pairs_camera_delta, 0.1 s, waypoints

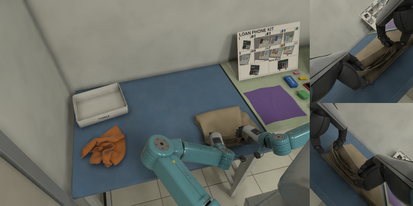R 426 178 1066, -10 49 87, -36 -83 43, 20, tips 15 32 124, 21 69 126, 4 65 125. L 291 205 1053, 11 45 89, 9 89 -46, 32, tips 15 -23 124, 21 -70 125, 4 -70 125. Base. Camera 1781, -6 -66 -75

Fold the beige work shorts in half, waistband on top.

R: position x=+3 y=+10 z=-10 rotation rx=-2.0 ry=+0.7 rz=-0.5 grip=-1 thumb thumb_x=+1 thumb_y=+2 thumb_z=-1 index index_x=+0 index_y=+0 index_z=+0 middle middle_x=+0 middle_y=+0 middle_z=+0 | L: position x=+3 y=+10 z=-10 rotation rx=-2.7 ry=+0.3 rz=-0.1 grip=+1 thumb thumb_x=-1 thumb_y=+1 thumb_z=+0 index index_x=+0 index_y=+0 index_z=+0 middle middle_x=-1 middle_y=-2 middle_z=-1 | base forward=+1 left=+0 turn_left=+0.0
